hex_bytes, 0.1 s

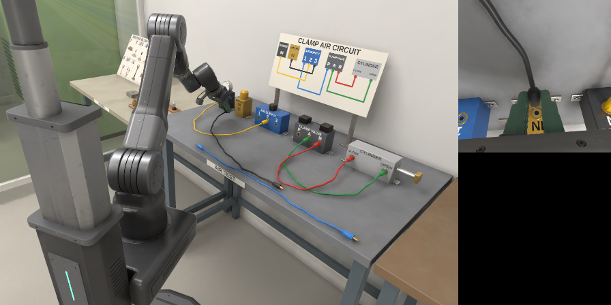R 14 548 1410, 43 81 39, -67 0 74, 15. Base. Camera 603, 2 48 88, 100 -4 0

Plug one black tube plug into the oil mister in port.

7F780280C800800800FFF800800800
